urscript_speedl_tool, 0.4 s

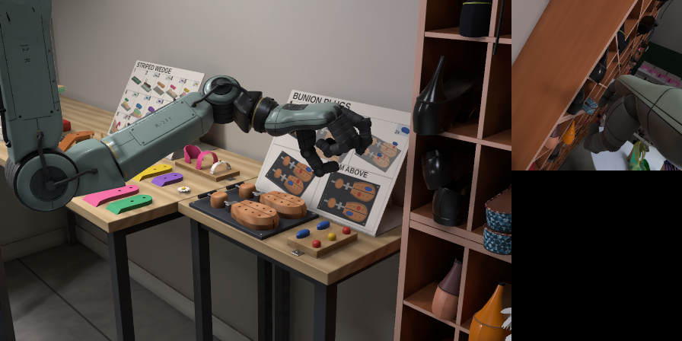R 167 338 1021, 59 79 -17, 72 -61 -33, 25, tips 22 25 130, 22 86 130, 8 53 88, -13 48 78. Camera 597, 0 32 95, 100 1 0

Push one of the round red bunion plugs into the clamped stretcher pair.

speedl(in_tool([0.090, -0.110, 0.036, 0.03, -0.14, -1.17]), a=5)
rq_move(197)
set_thumb([0.000, 0.001, 0.000])
set_index([0.001, 0.000, 0.000])
set_middle([0.000, 0.000, 0.003])
set_ring([0.000, 0.000, 0.003])
